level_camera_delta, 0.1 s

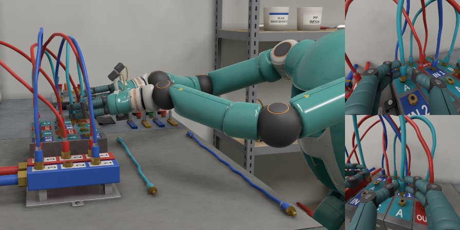R -243 232 1322, -86 14 -49, -50 -4 87, 7, tips 0 -13 144, 12 11 146, -12 11 146. L -244 234 1177, -98 19 10, 11 9 99, 8, tips 0 15 144, 12 -11 146, -12 -10 146. Base. Camera 395, 0 20 98, 100 0 0

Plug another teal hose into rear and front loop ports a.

R497500498499500501493t500533479i500475486m500473485 L480501501500500504492t500470482i500526486m500527485 B500500500
